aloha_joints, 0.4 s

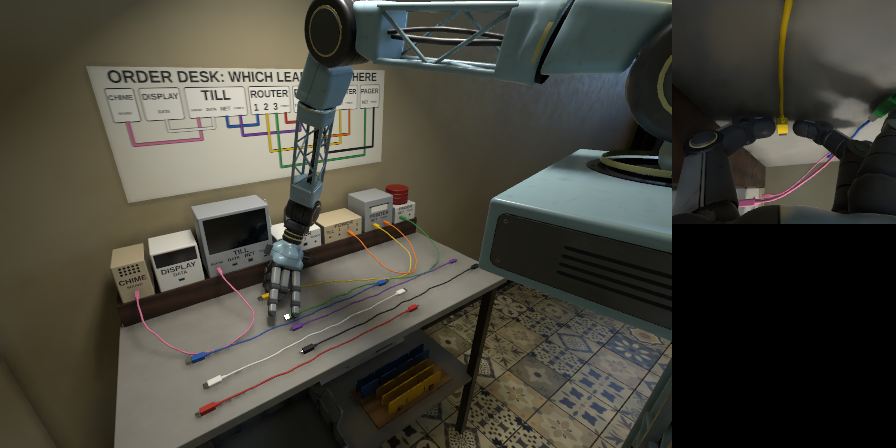R joints -7 74 -6 86 -108 -37 -42, 764 168 809, 5 49 -87, -96 28 10, 21, tips 0 -23 158, 30 128 153, 0 21 160, -30 119 162. Torso joints 734. Base. Camera 67 530 1366, 68 -62 -40, -68 -73 -2
[-0.128, 1.300, -0.109, 1.497, -1.884, -0.639, -0.740, 0.14, 0.000, -0.023, 0.158, 0.030, 0.128, 0.153, 0.000, 0.021, 0.160, -0.030, 0.119, 0.162, 0.734, 0.000, 0.000, 0.000]

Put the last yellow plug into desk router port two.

[-0.100, 1.294, -0.070, 1.519, -1.831, -0.581, -0.853, 0.07, 0.000, -0.018, 0.158, 0.030, 0.123, 0.158, 0.000, 0.016, 0.160, -0.030, 0.124, 0.156, 0.734, 0.000, 0.000, 0.000]
